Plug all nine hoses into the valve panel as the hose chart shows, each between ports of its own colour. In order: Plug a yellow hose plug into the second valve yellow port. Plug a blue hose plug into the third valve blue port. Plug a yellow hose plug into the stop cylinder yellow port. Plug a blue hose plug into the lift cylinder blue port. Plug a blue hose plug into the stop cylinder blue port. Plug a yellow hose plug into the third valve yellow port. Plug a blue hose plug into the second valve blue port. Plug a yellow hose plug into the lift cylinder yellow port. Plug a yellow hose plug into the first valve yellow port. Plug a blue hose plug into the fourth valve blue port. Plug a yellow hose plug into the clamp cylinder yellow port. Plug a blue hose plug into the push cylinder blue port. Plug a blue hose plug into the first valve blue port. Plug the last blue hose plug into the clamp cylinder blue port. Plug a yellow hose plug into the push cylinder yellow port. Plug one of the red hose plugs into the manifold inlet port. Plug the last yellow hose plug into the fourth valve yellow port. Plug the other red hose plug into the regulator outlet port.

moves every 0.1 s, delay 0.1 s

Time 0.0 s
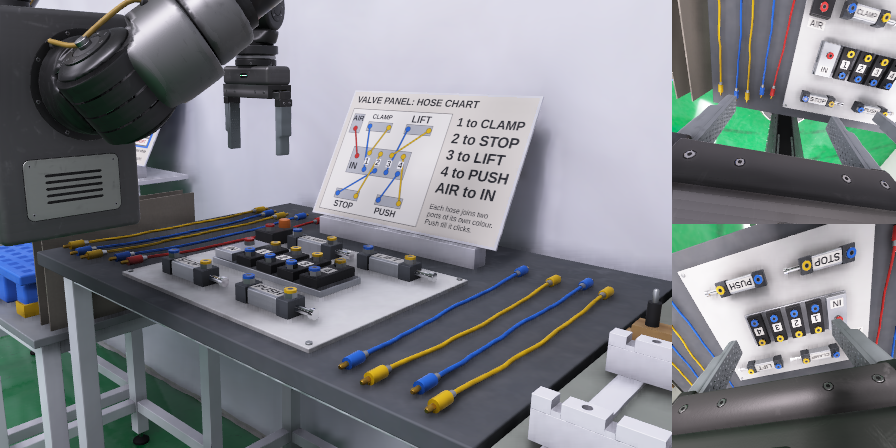C513 R468528503500600500428500570110e510445458 L426506549500600500572500430110e369430580

hold
R500498500 L500498500
R500495500e500495500 L500494500e500495500
R500489500e500489500 L500489500e500489500
R500483500e500482501 L500483500e500482501
R500478500e500478500 L499478500e500478500
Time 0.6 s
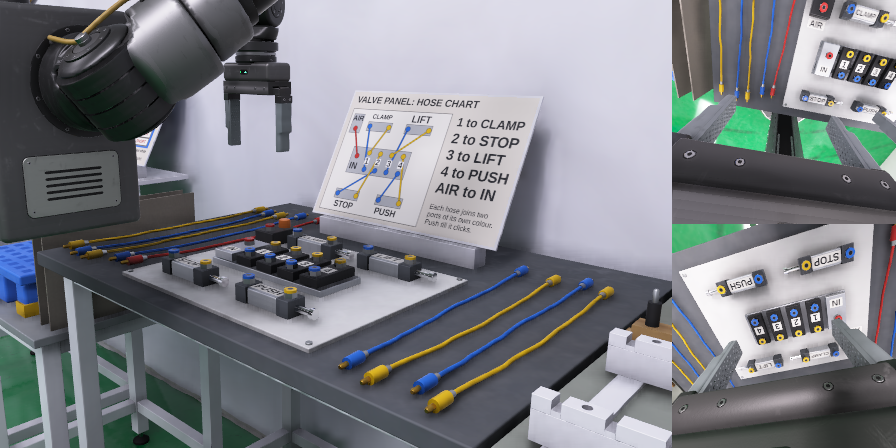C513 R468526503500600500428500570110e510443457 L426504549500600500572500430110e369428580

R500472500e499474499 L499472500e499474499
R500470500e499473498 L500470499e498473498
R499472499e499474499 L500472499e499474498
R499476499e500476500 L500476500e500476499
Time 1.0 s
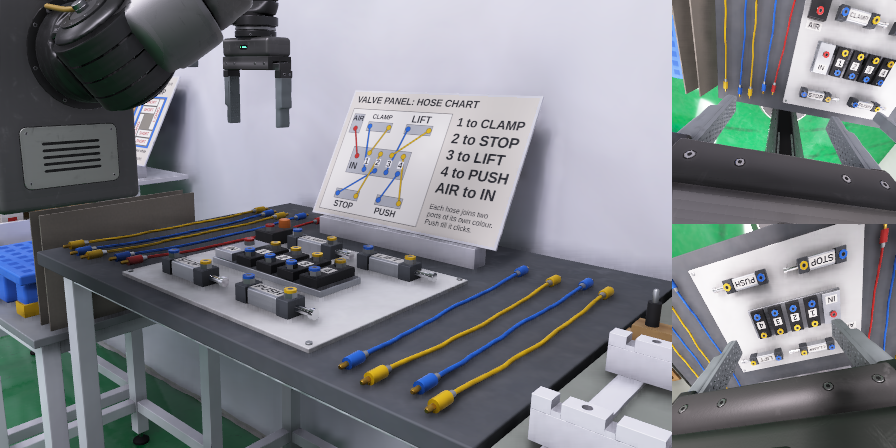C513 R468516503500600500428500570110e510434457 L425494549500600500572500430110e369419579

R500477500e500477500 L500477500e500477500
R500476501e500476500 L500476500e500477500
R500477500e500477500 L500477500e500477501
R500476500e500476500 L500477500e500477500
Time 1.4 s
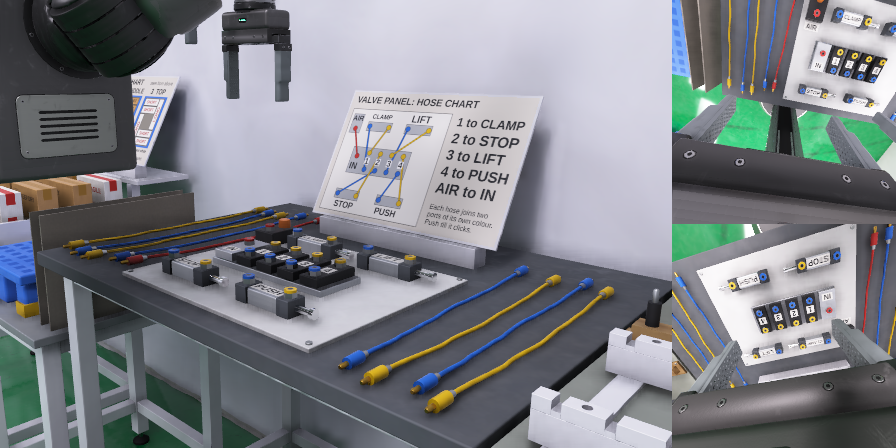C513 R468507503500600500428500570110e510425457 L425485549500600500572500430110e368410579

R500478499e500477500 L500478500e500477501
R500477500e500477500 L500477500e500477500
R500476500e500477500 L500476500e500477500
R500477500e500477500 L500477500e500477500
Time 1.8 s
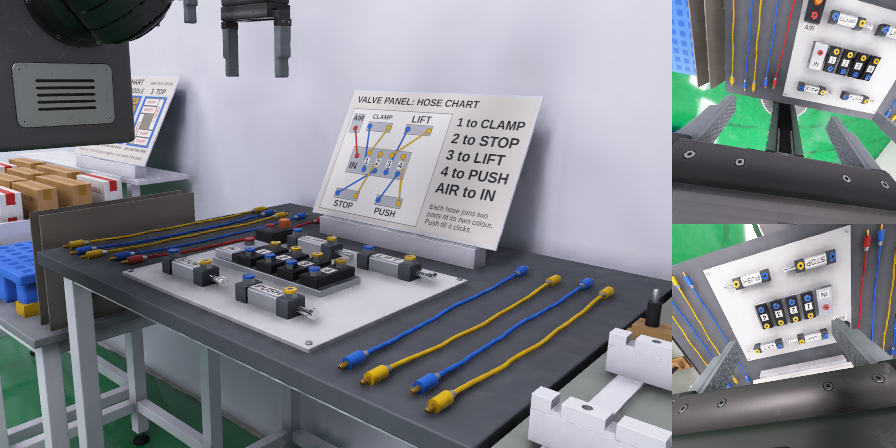C513 R468498503500600500428500570110e510416457 L425476549500600500572500430110e369401579

R500478500e500478500 L500478500e500477500
R500479500e500478501 L500479500e500478501
R500477500e500478500 L500477500e500477500
R500477500e500478500 L500477500e500478500
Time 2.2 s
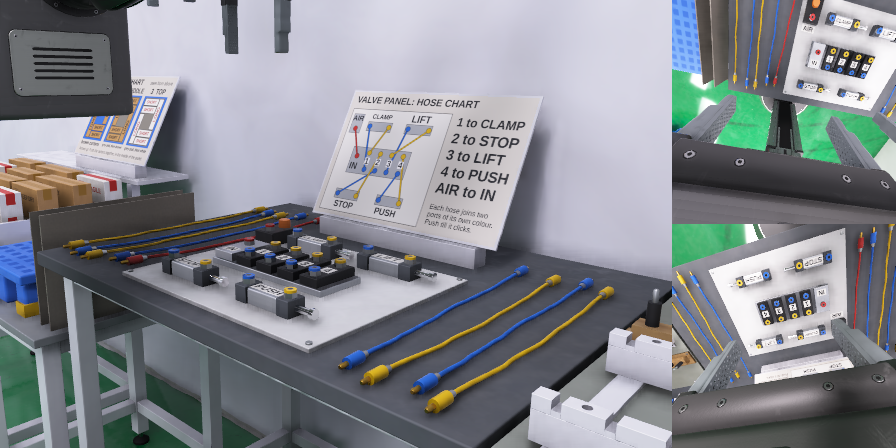C513 R468489503500600500428500570110e510407457 L426467549500600500572500430110e368392579

R500477500e500477500 L500477500e500477500
R500477500e500477500 L500477499e500477500
R500479500e500477501 L500479500e501477501
R500482500e502480503 L500482500e502479503
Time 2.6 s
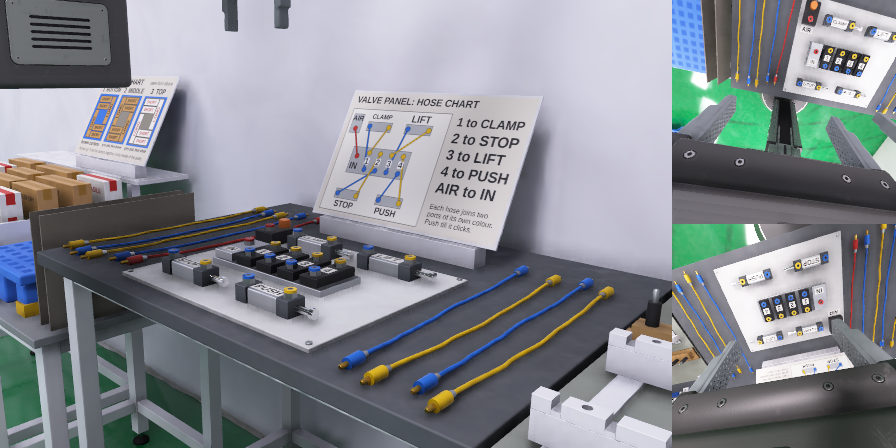C513 R468481503500600500428500570110e510399457 L426458549500600500572500430110e369384579

R500489499e502486503 L499489500e502485503
R500495500
R500499500
hold
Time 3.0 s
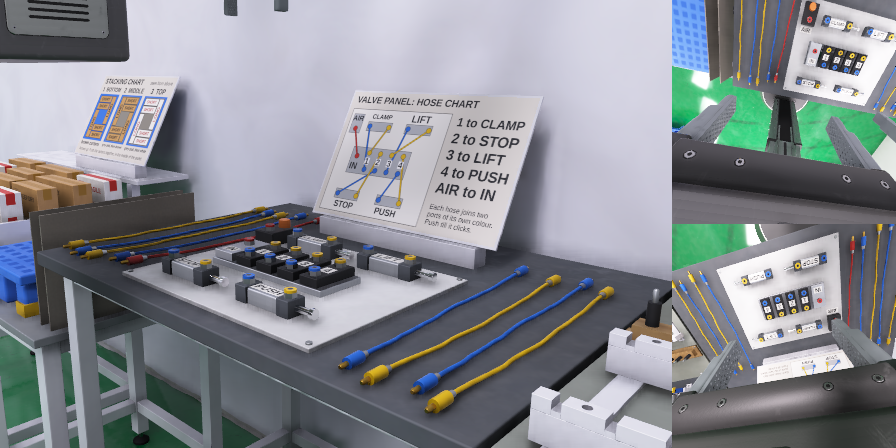C513 R468476503500600500429500570110e510393458 L425454549500600500572500430110e369378580

L500498500
hold
hold
R504502499499506498460e495494499 L499503501502494500460e499495495
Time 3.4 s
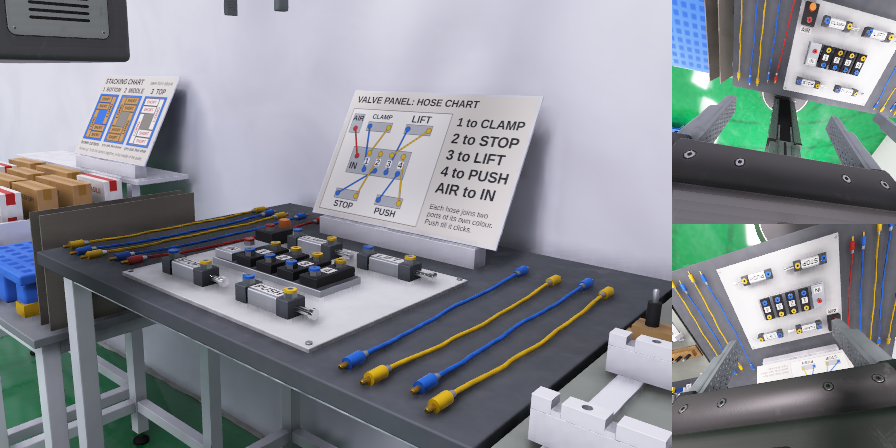C513 R468476503500600500428500570110e510393458 L425453549500600500572500430110e369378580

R509506497498514496460e491489500 L497507502505487499460e498491490
R518511493497526492460e489489504 L494514504510475498460e503490486
R524515489496536488460e486487508 L491518505515465497460
R529518485495543485460e486491514 L489523506518458496460
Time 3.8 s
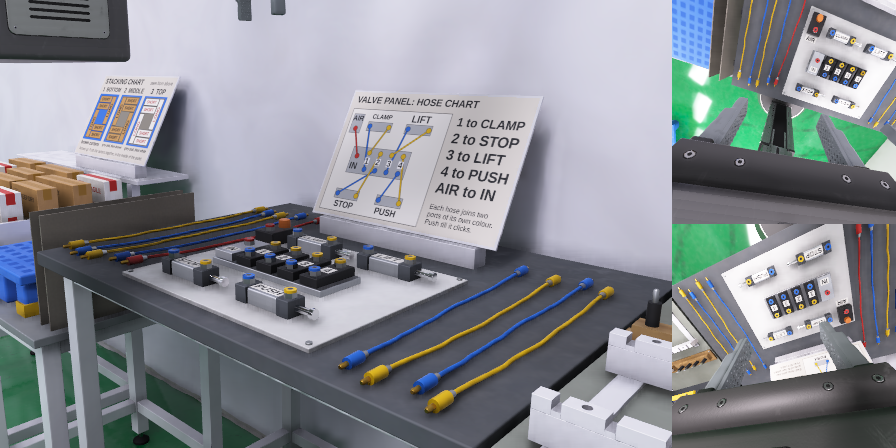C513 R472478502505600497442505581076e508390458 L424456550500600506582503443077e369375577

R530521483495546484468e484492517 L489525506519455495466
R530523480496547483500e486496520 L488527507519454495500e530491466
R528523478497547482500e491503522 L487527506519454495500e535493463
R526524474497548481500e498511523 L485527506520454495500e540500465
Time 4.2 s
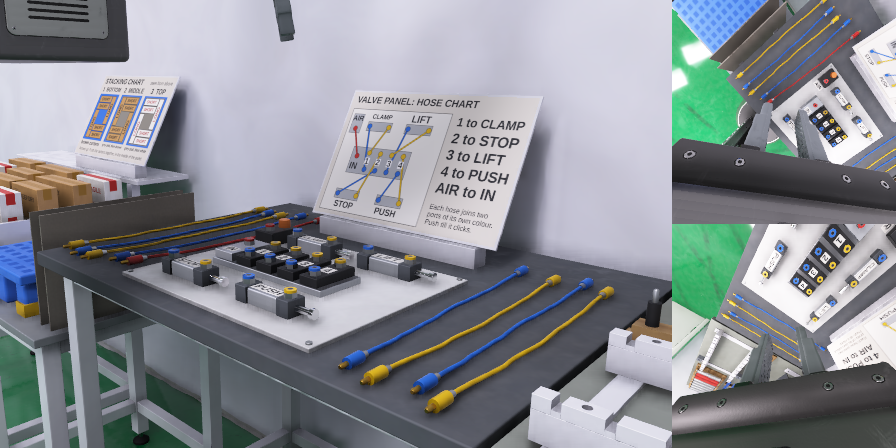C513 R483486495519597483499517599029e502387464 L420466553496595530600505498029e378373568

R523525471498548481500e504518522 L484527505520454494500e545510472
R521527469499548480500e507522520 L483528505521454494500e544511467
R519527469499547479500e509525518 L482529505521455493500e542514468
R515528468499547478500e511529517 L480530504521455493500e542521475
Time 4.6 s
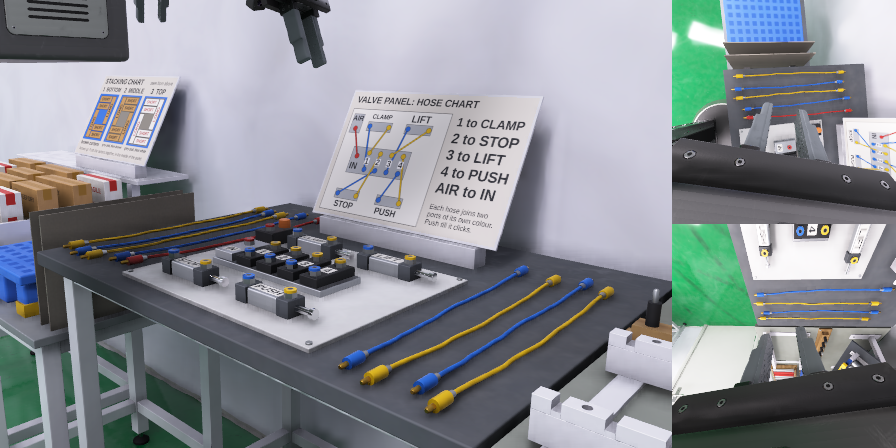C513 R492496485526590465561512578029e503393472 L414476555479586546583491555029e394375555

R511528468500546478500e513530515 L479530503522455493500e542531491
R506529469500546477500e514532513 L478531503522455493500e541539503
R504530472500546476500e514534510 L479532502523456493500e537542509
R500530475500547476500e513536509 L479533502524456493500
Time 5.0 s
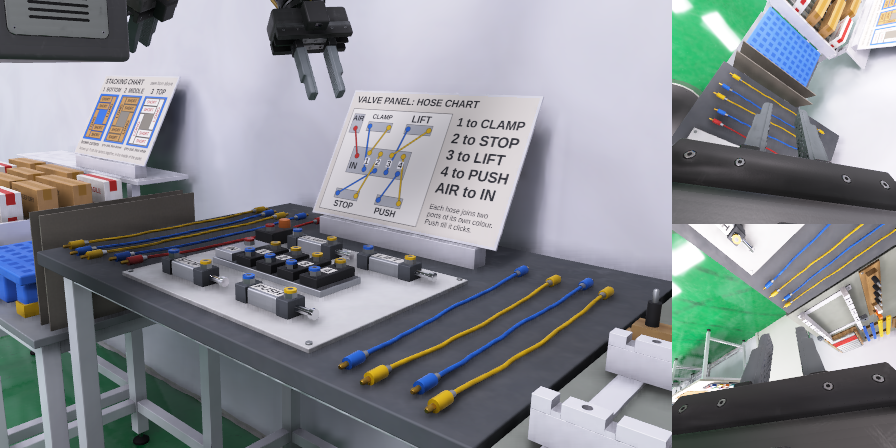C513 R497507472524582448596489528029e508405478 L406488556457575550537464586029e410385549

R496530478500547475500 L480533500525457493500
R492530480499546475500 L481533498526457494500
R491531482499546474500 L483534496527457494500
R491532484498546474500 L484535496528458496500
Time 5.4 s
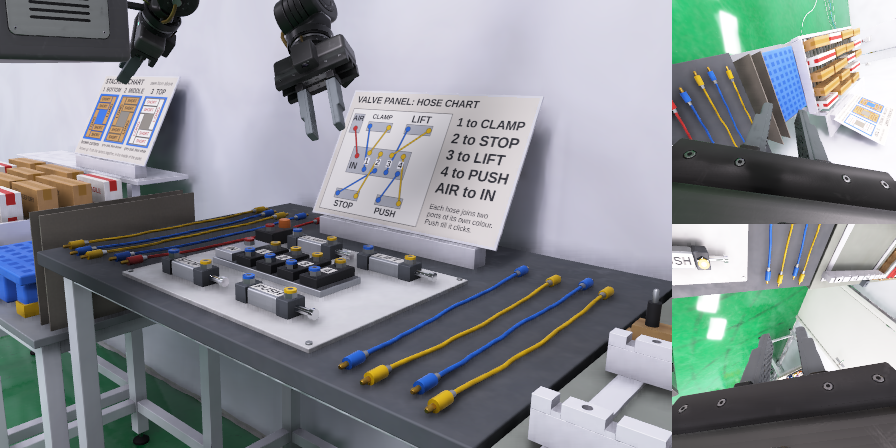C513 R496519463513575435586459469029e514418481 L399501557436564542484436575029e422402554

R491532486497546473500 L486537496529459497500
R492532487496545473500 L489537494529459498500
R494532486495544473500 L490538493530459498500
R497532486494544472500 L491538493531460499500e497546528
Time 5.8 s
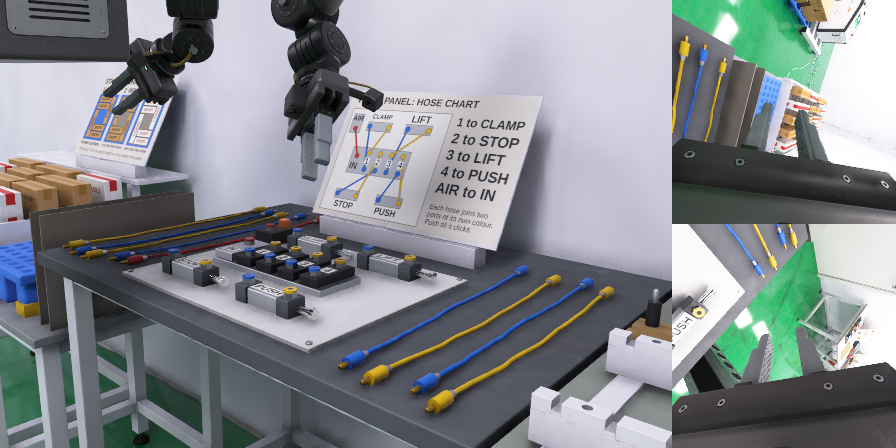C513 R492531458497570429535434433029e519433478 L393515555420555524451417527029e426422563

R500532486493544472500 L492539493531460500500e493545527
R503531486492544471500 L494539493531460501500
R506531485490544471500 L496541494531460502500
R510531485488543471500 L497541495531460503500
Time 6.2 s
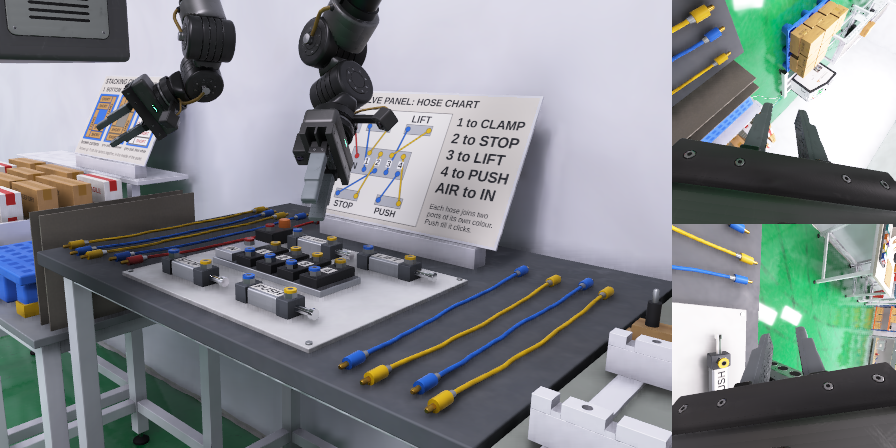C513 R492543452480568429469427439029e525446471 L390529552414550500453419465029e424440574

R513531485487543471500 L498542496531460503500
R516530484486543471500 L498543496531460504500
R518529483485543471500 L499544497531460504500
R521527483483542471500 L500543497531460505500
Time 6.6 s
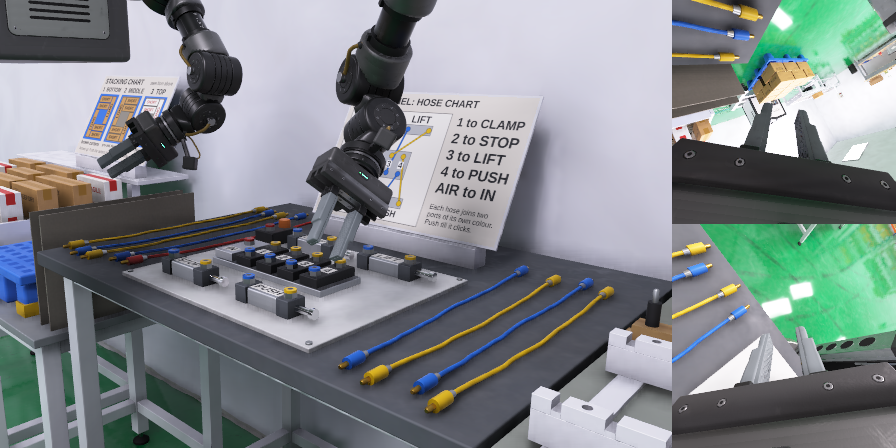C513 R497555447465566433420442485029e529458460 L390546551418552476488443419029e415457586

R523527483482542472500 L501543498531460505500e465532524
R524526484482540473500 L501543499530462505500
R522524485484536476500 L502540500527465505500e463533517
R517520488488527482500 L501532500520473504500e469530512
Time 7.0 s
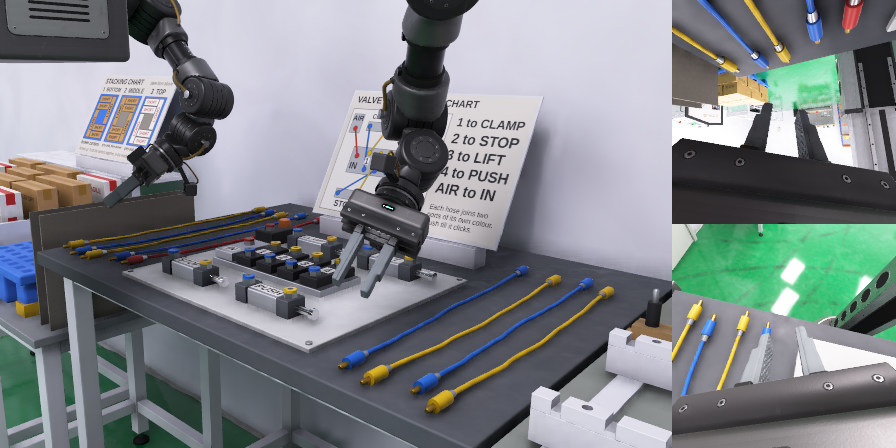C513 R505566440454565440413478543029e530467450 L390562550432560459537480409029e402470595

R511514492492517488500 L500522500513482503500
R505507497496508494500 L500511500506492501500
R502503499
R500501500
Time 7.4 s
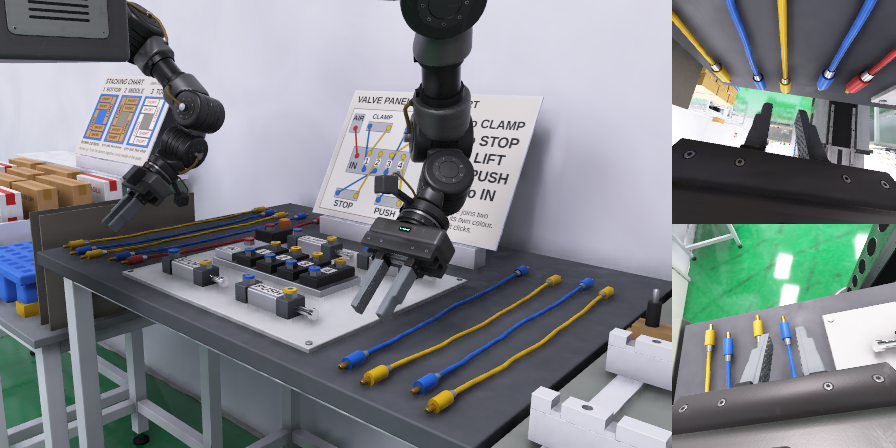C513 R510571436450567445426500567029e529472447 L390572550441566455561500420029e394479598

hold
hold
hold
R498504498501499500500 L497504498
R496510495501498500500 L494510496
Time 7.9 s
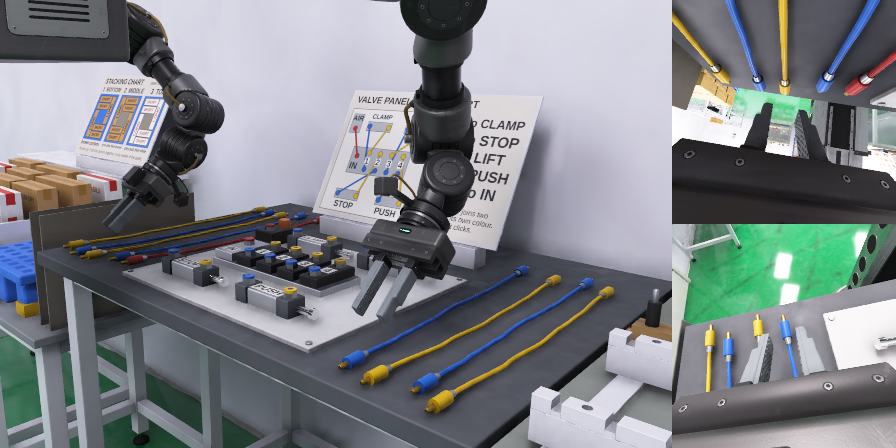C513 R510572436450567445426500568029e529472447 L390572550441567455561500421029e394479598

R492518491 L489517493500499500500
R491522489500498500500 L487521491e489521497
R490522488500498500500 L487522491501499499500e486524497
R492519490e495517495 L489520492
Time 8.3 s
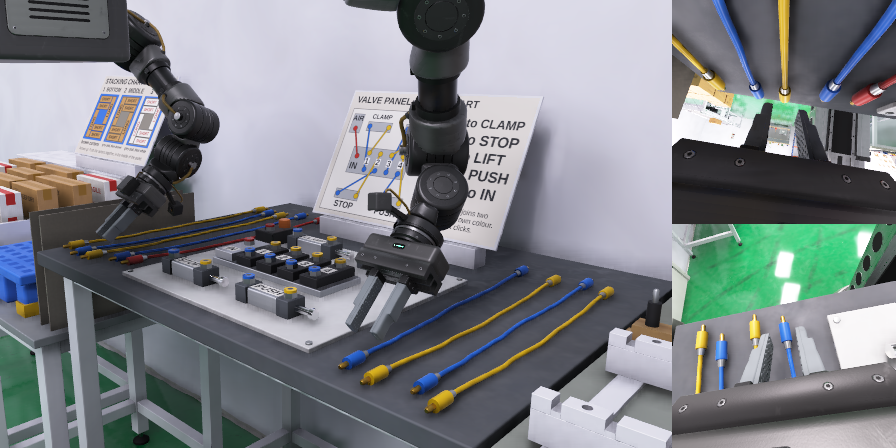C513 R508578434451567444425500566029e528476446 L387577548441567454561500421029e391484598

R494514492 L492515494
R496510495 L494510495500500500500
R498505497
L499502499
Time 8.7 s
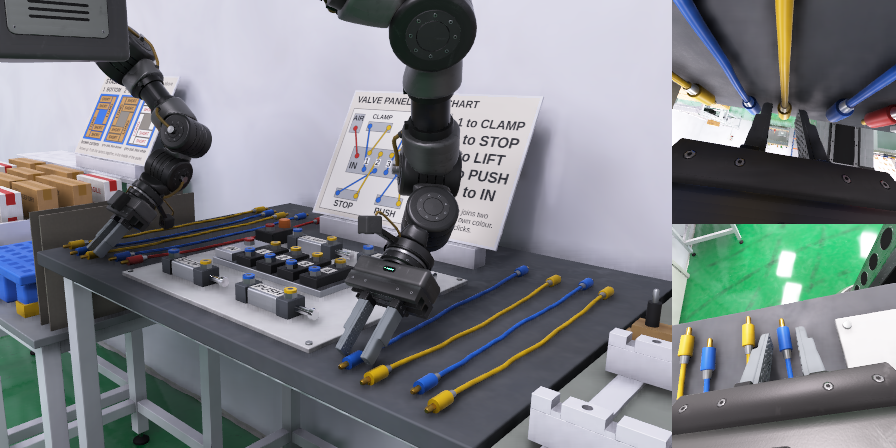C513 R505584430452567444424500565029e527482445 L383584545442567454562500421029e389490596

R499500500
hold
hold
R500500500500500500471 L500500500500500500471
hold
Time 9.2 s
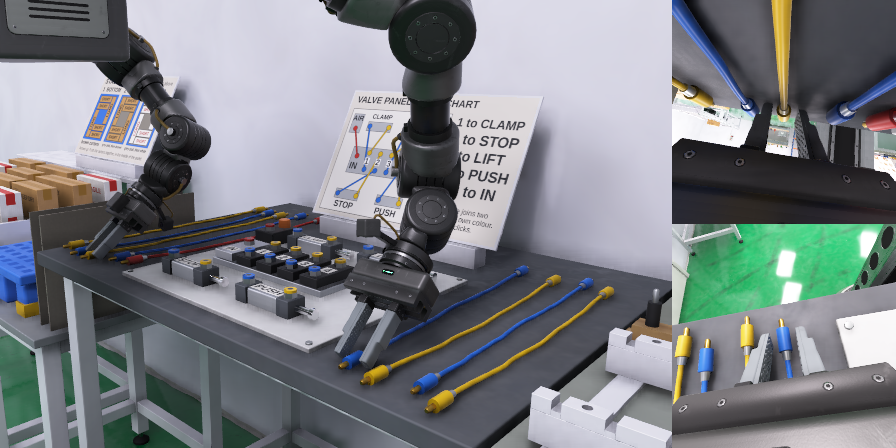C513 R505584430452567444424500565029e527482444 L383584545442567454562500421029e389490596

hold
hold
hold
hold
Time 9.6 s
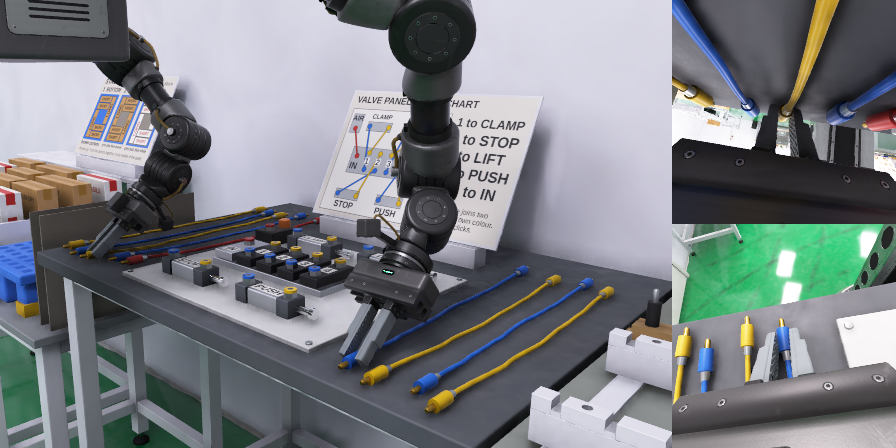C513 R505584430452567444424500565014e527482444 L383584545442567454562500421014e389490596

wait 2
L499495500500500499500
L499490500499501498500
L497485500498503494500
L494484500497506490500
L492487500496508485500
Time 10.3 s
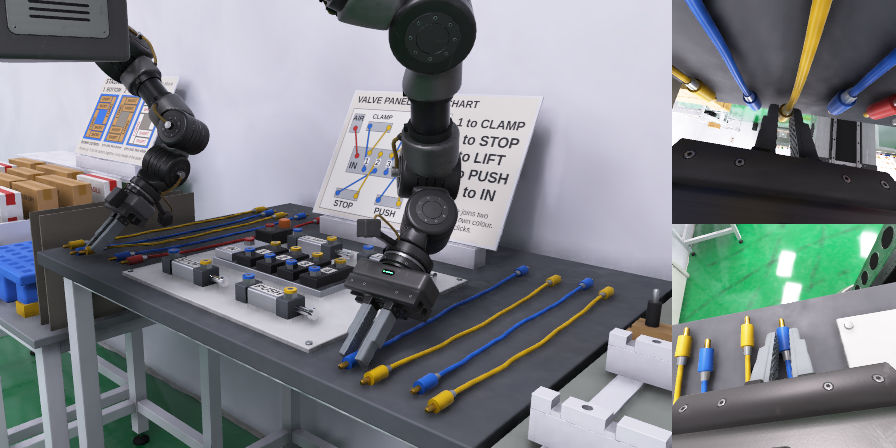C513 R505584430452567444424500565014e527482444 L383581545443568454560497420014e387488598

L491491500495510481500
L491494499495511479500
L493494499495512477500
L496494498495512477500
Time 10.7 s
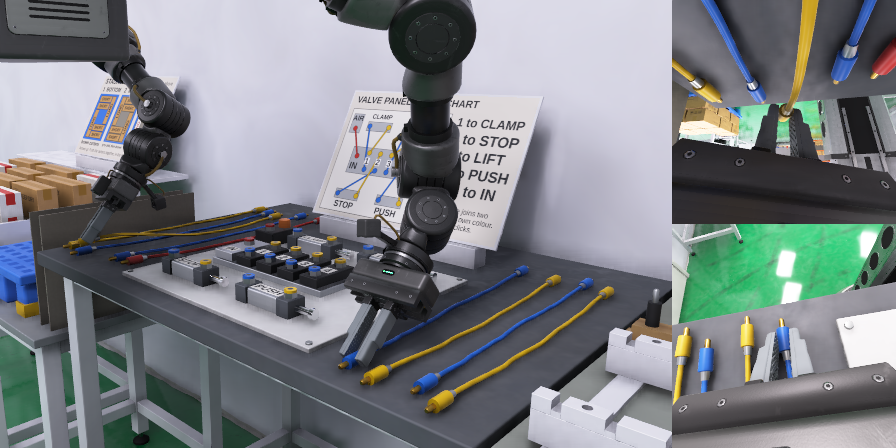C513 R505584430452567444424500565014e527482444 L380577545455578457547480414014e376482605

L501494497496512476500
L510493496497512475500
L522492494498512474500
L538490493498512473500e493492504
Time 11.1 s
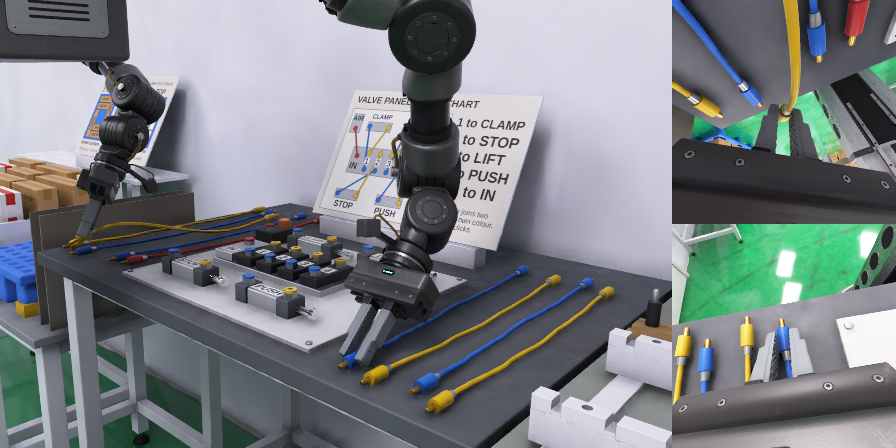C513 R505584430452567444424500565014e527482444 L380575544474587458523463410014e364479610

L552490492499512473500e504495501
L565489490500512474500
L572489488501511474500
L576489488502510475500
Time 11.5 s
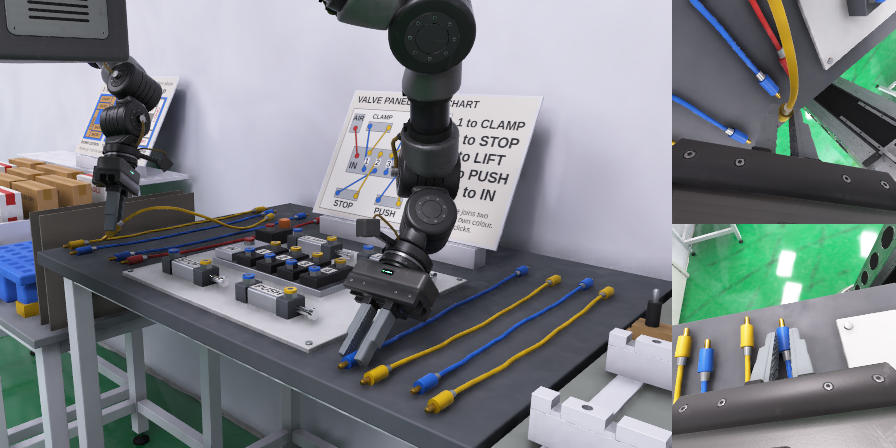C513 R505584430452567444424500565014e527482444 L398571541498591458494458409014e364477611

L576490488502509476500e530504490
L578491487503509477500
L577492487504508478500
L577492486504507479500
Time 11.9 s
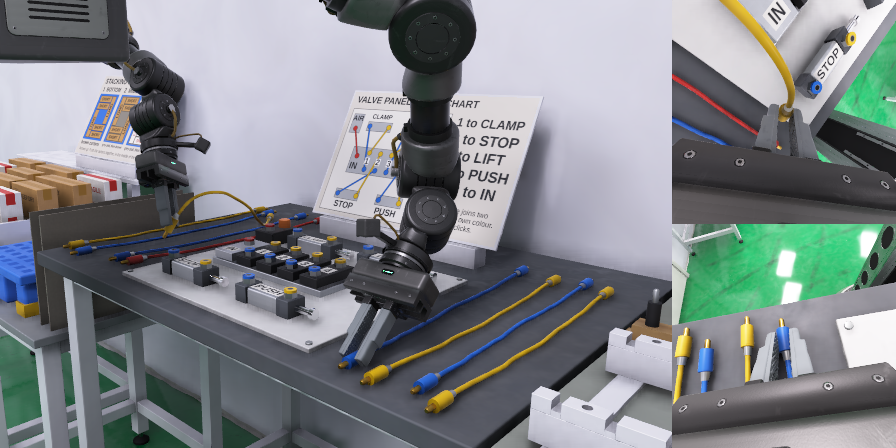C513 R505584430452567444424500565014e527482444 L427567535522589459470466411014e376479607

L576493486505507480500e535509481
L576493486505506480500e536508478
L575494485505506481500e535509476
L570496485505505482500e531512475
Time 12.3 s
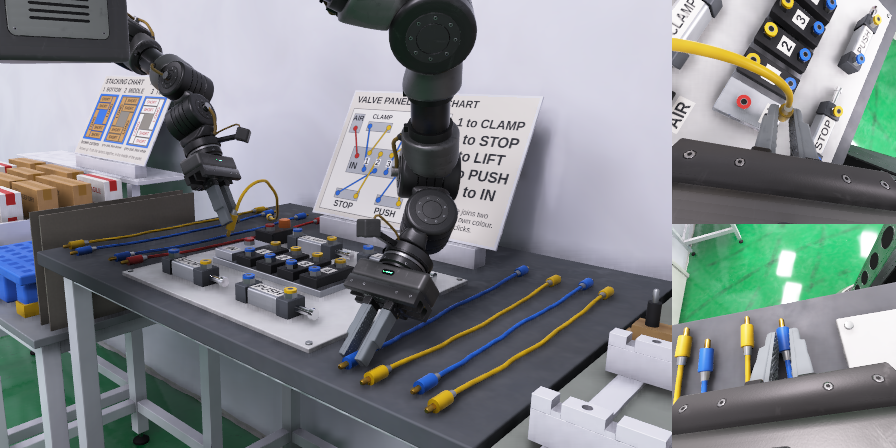C513 R505584430452567444424500565014e527482444 L456565530541583461454481413014e389482600

L560500487505505484500e528513475
L543504491504503488500
L525506495502502493500
L510505498
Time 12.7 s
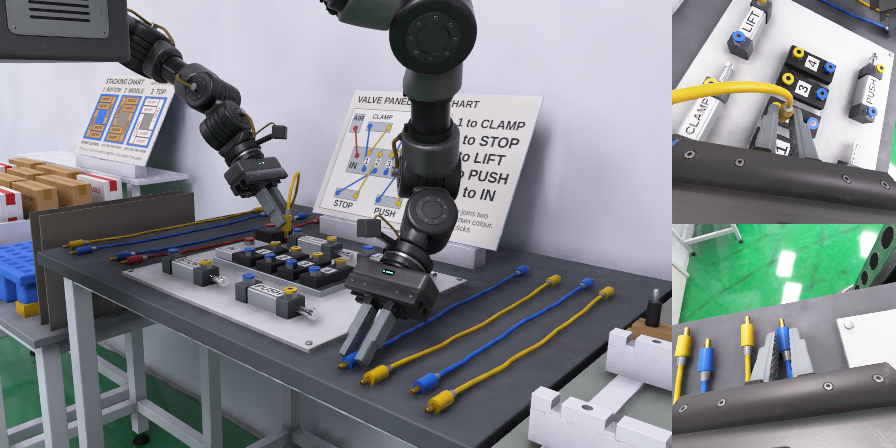C513 R505584430452567444424500565014e527482444 L480564524554575462446497416014e400486590

L503502500
hold
hold
L499504500
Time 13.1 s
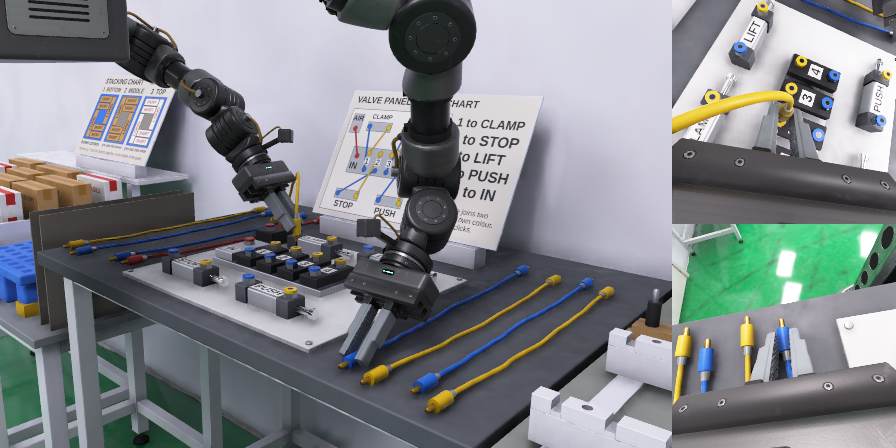C513 R505584430452567444424500565014e527482444 L483565524556574462445499416014e401488589

L499507501
L498508501
L499507501
L499507500
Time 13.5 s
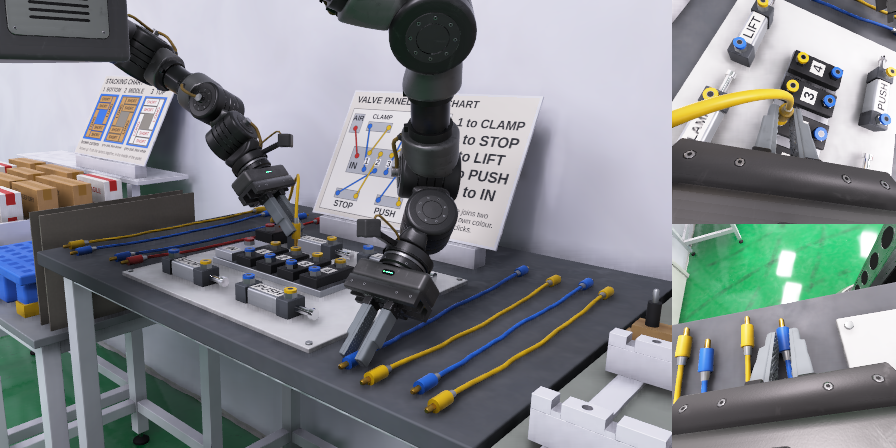C513 R505584430452567444424500565014e527482444 L483567524556574462445499416014e400489588

L500506500501500500500
L500504500
hold
hold
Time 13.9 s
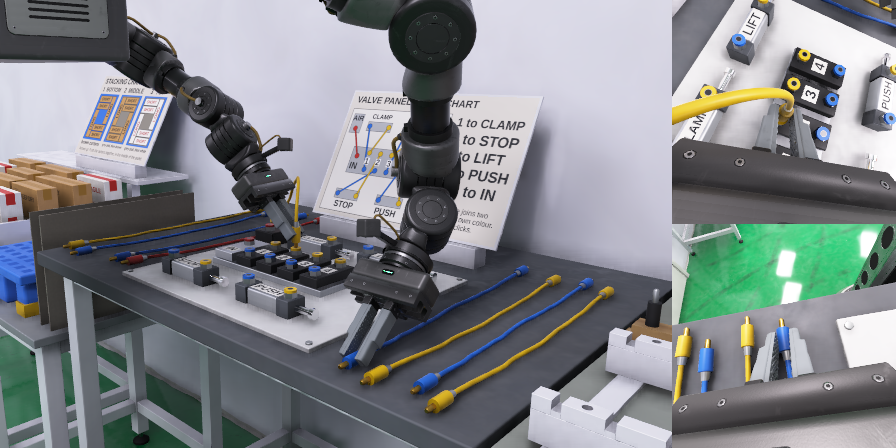C513 R505584430452567444424500565014e527482444 L483569524556574462445499416014e400491588

L499505500
L500509500
L500512500
L500512500
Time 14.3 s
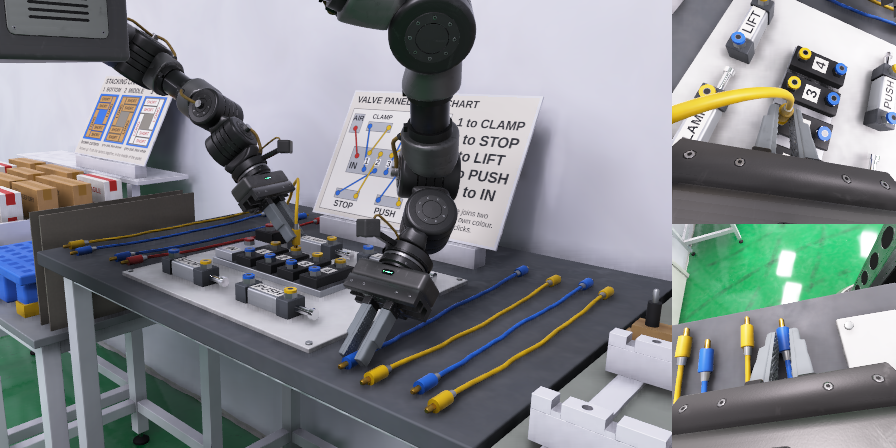C513 R505584430452567444424500565014e527482444 L483570524556573462445499416014e400491587

L500513500
L500514500
hold
hold
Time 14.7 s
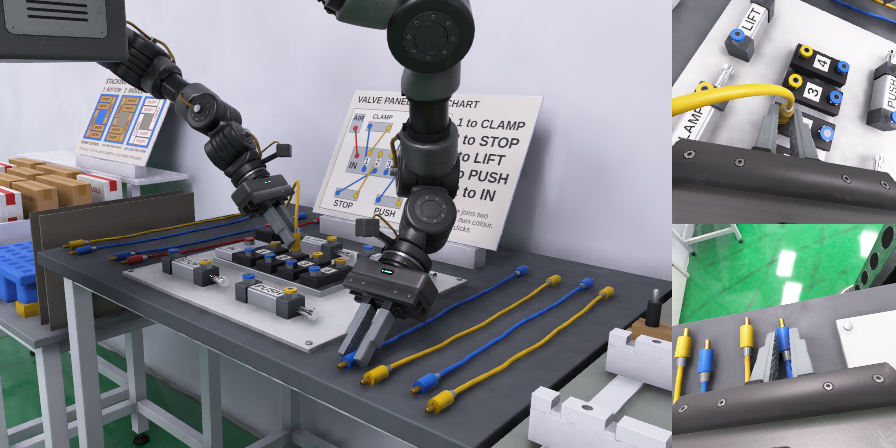C513 R505584430452567444424500565014e527482444 L483572524557573462445500416014e400493587

L500506500
L500503500
L500501500
L500499500e503494501
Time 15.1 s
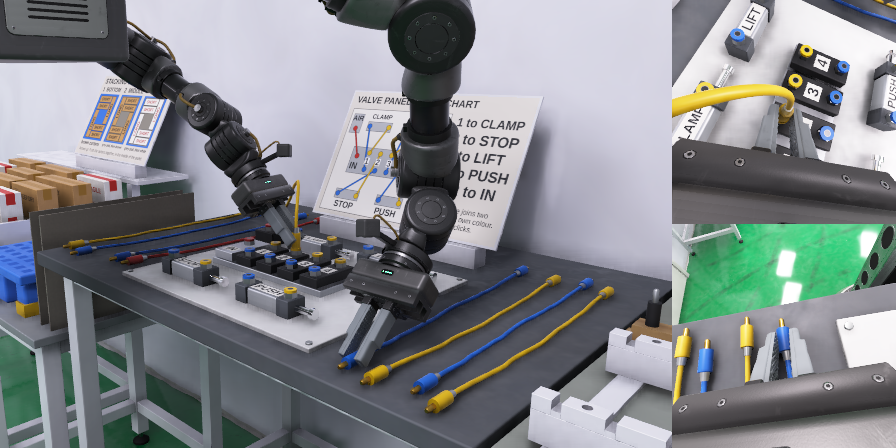C513 R505584430452567444424500565014e527482444 L483572524557573462445499416014e400493587

L500498500
hold
hold
L500498500500500500515
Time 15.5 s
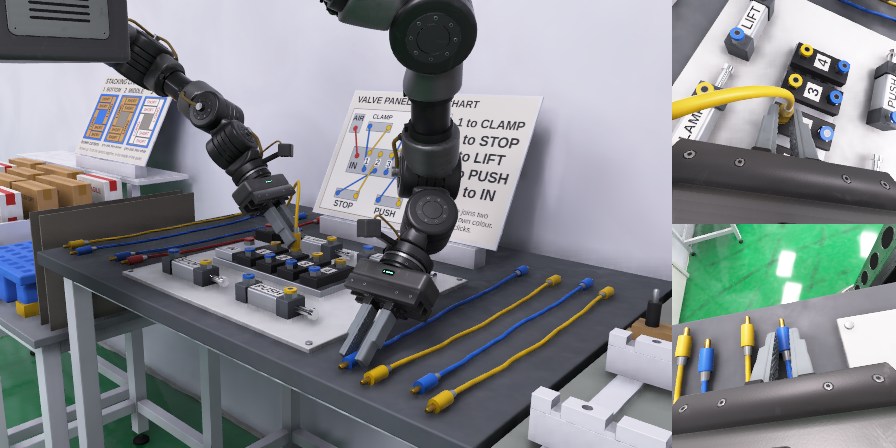C513 R505584430452567444424500565014e527482444 L483572524556574463445499416014e401492587

hold
hold
hold
hold
hold
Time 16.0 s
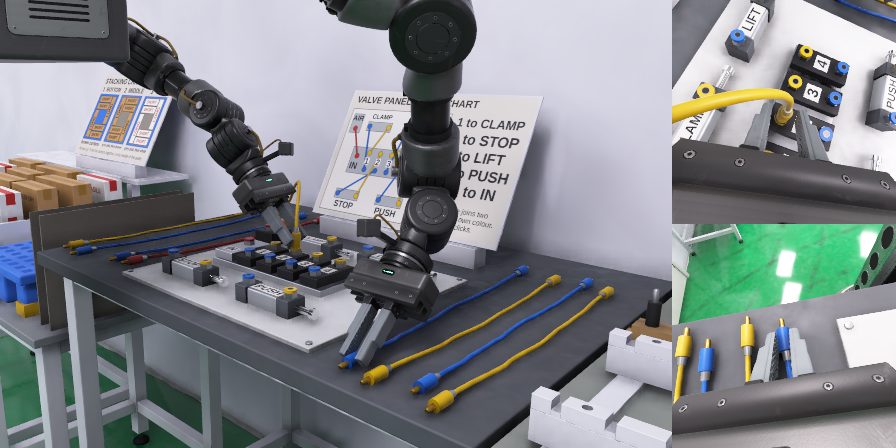C513 R505584430452567444424500565014e527482444 L483571524556574463445499416029e401491587

R500499500 L499500501
R500495500501499500500 L495496503
R500490499502499500500 L491491507
R500485498506497501500 L485485515503502501500
R500483495510495502500 L481483525506504503500
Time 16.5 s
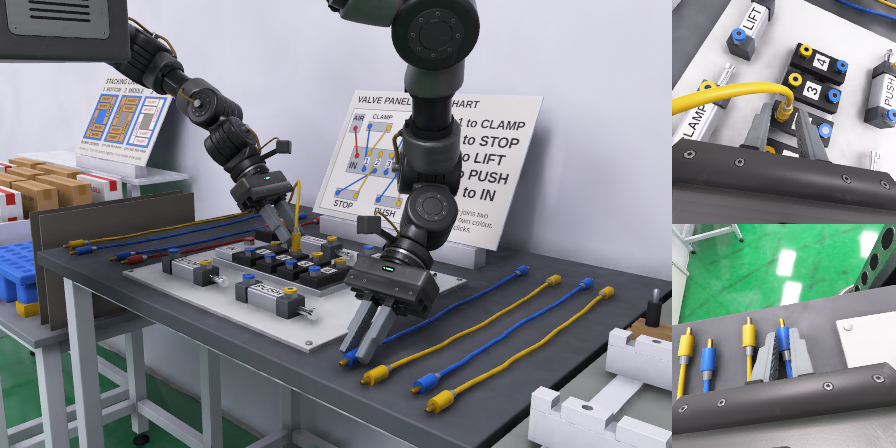C513 R505583430452568444423499564014e528480443 L481570525556574463445499416029e399490588

R500485494515492503500e509478460 L480487537512507506500e498464519
R500490492519490504500e506482452 L480494545516509509500e505460514
R500493492522489504500e502486445 L482499552520511512500e512458508
R500494493523489504500e499485444 L482501557522512514500e515461502
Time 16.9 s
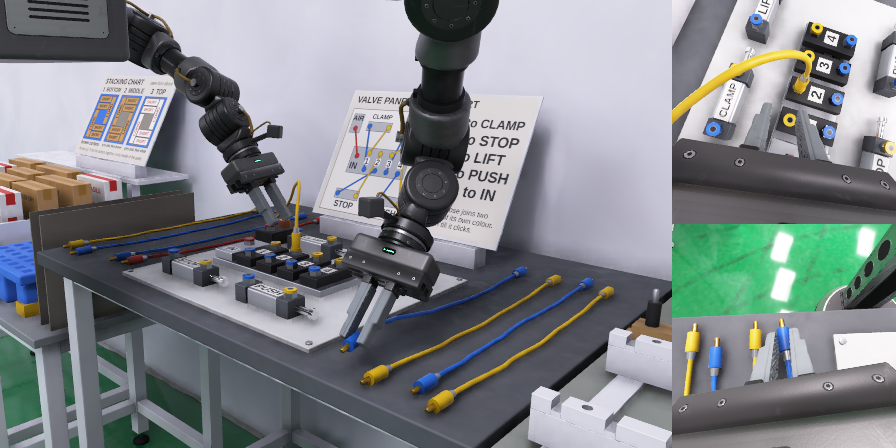C513 R505577428455576452418486555014e531472429 L474565538548582469439507421029e398479595

R499493496524488503500 L483502561523514515500e519462497
R497492499525487502500 L483503564523514516500e520465493
R495491507525487502500 L485503565523514516500e524471487
R493491515526487501500 L487503565524514517500e524479483
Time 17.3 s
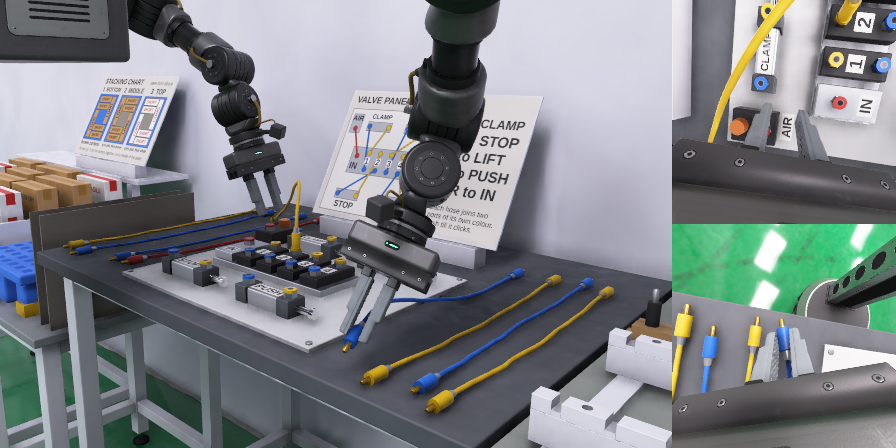C513 R505575426458586471411468534014e530466409 L468565560529595488424515436029e404465595

R491490526527486501500 L492503565524514517500e525493479
R489490535527486500500 L496504564523513517500e524510477
R486489547527486500500 L501504564523513517500e525520472
R484490556527486499500 L503506562523514517500e527528466
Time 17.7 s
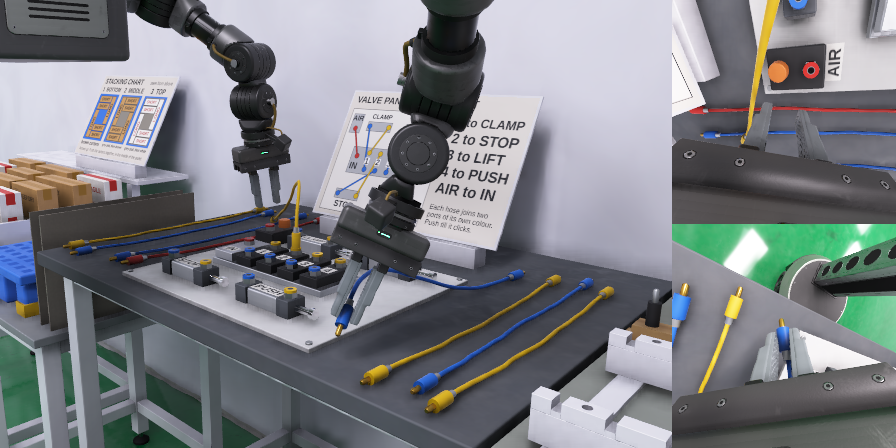C513 R502571435461592495408461504014e526462397 L465566585509599515411514456029e412461589

R483490563526486498500 L505506557522513517500e527532458
R481491567526486498500 L505507551521512515500e525536455
R479491570526487497500 L504506537516509511500e520532459
R477492572526487497500 L502505524511506507500e513525468
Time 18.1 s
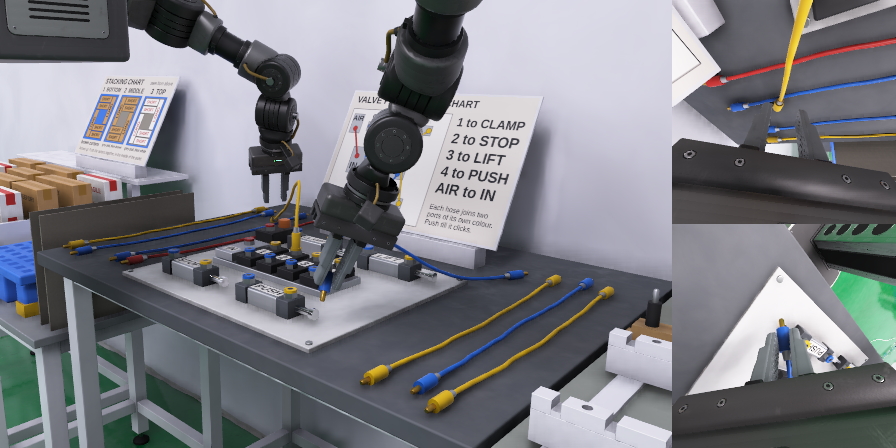C513 R496567458462590519409467474014e527463398 L466569607493591541403504474029e421472575

R476491574526487496500 L501503512506503504500
R476492572525487496500
R478495567523489495500
R481500557519491496500
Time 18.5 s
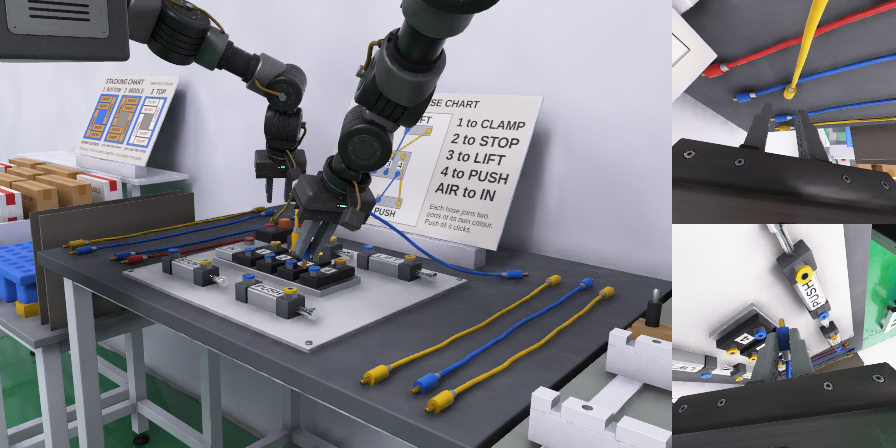C513 R487564486461582541415485450014e529469409 L467570613489586550402499480029e424479565

R486504541514494497500
R491506524508496498500
R496505510
hold
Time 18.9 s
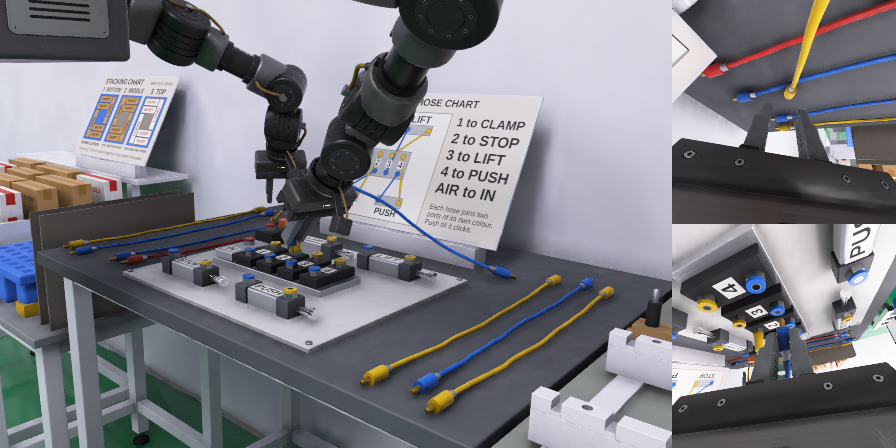C513 R482564503460575553420499440014e529476418 L467570613489586550402500480029e424479565

hold
hold
hold
hold
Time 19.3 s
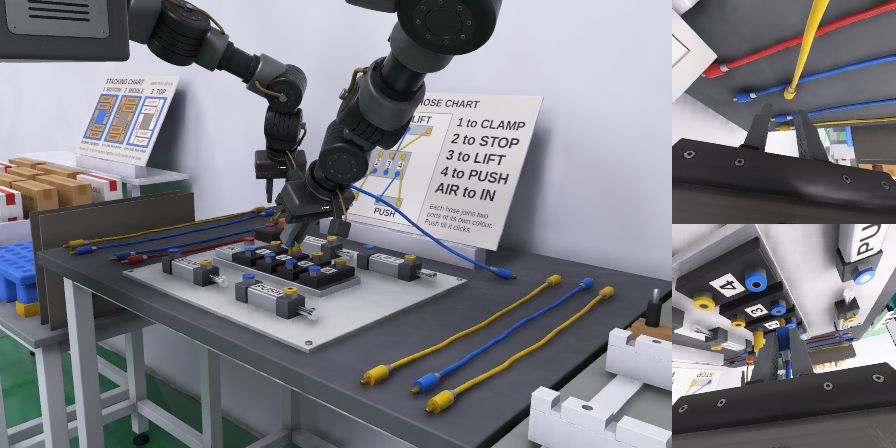C513 R481565504460574553420500440014e529477419 L467570613489586550402500480029e425479565

hold
hold
hold
hold
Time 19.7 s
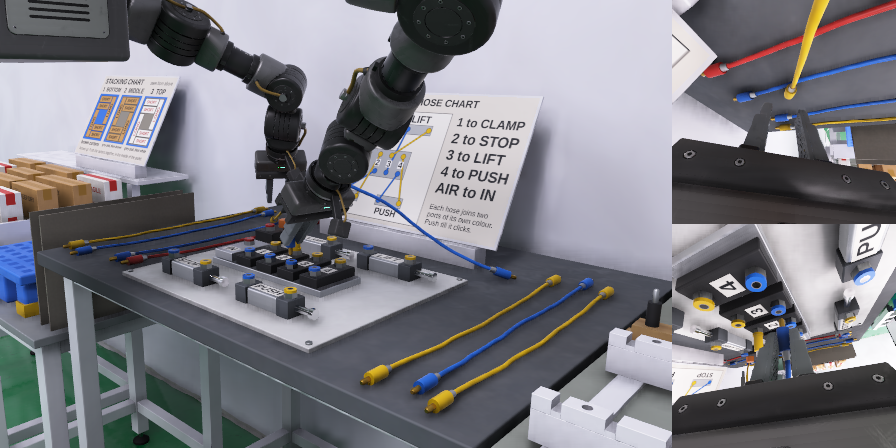C513 R481565504460575553420500440014e529477419 L467570613489586550402500480029e425479565

hold
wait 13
Le496503505
Re501498501
Le492508507
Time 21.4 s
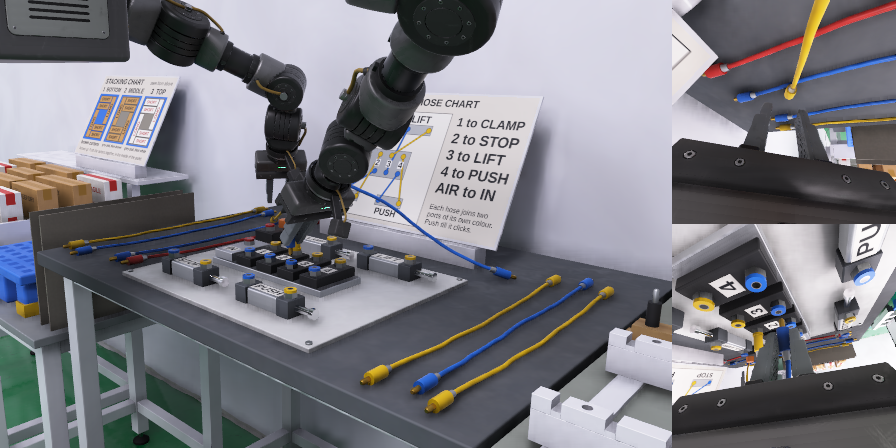C513 R481565503460575553420500440014e529477419 L467570613489586550402500480029e424479566

hold
L498500501e490507511
Le491506510
Le489508511
